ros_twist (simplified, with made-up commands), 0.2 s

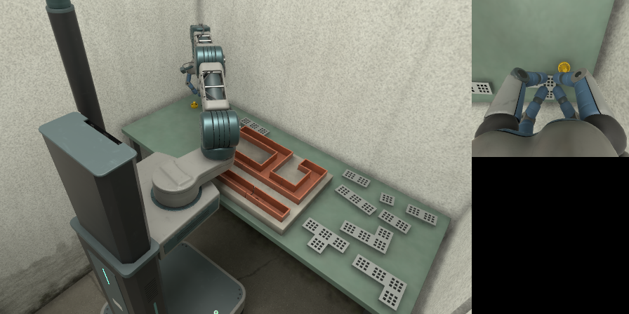R 567 375 106, 0 0 -100, 73 68 0, 21, tips 0 -20 157, 20 0 157, 0 20 157, -20 0 157. Base. Camera -384 -527 857, 61 43 -66, 62 -78 6

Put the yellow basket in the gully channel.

twist: {linear: {x: 0.000, y: 0.000, z: 0.000}, angular: {x: 0.00, y: 0.00, z: 0.00}}
gripper: {position: 0.075}
thumb: {thumb_x: 0.000, thumb_y: -0.166, thumb_z: 0.035}
index: {index_x: 0.251, index_y: 0.000, index_z: 0.030}
middle: {middle_x: 0.000, middle_y: 0.171, middle_z: 0.035}
ring: {ring_x: -0.211, ring_y: 0.000, ring_z: 0.031}
cmd_vel: {linear: {x: 0.000, y: 0.000}, angular: {z: 0.00}}
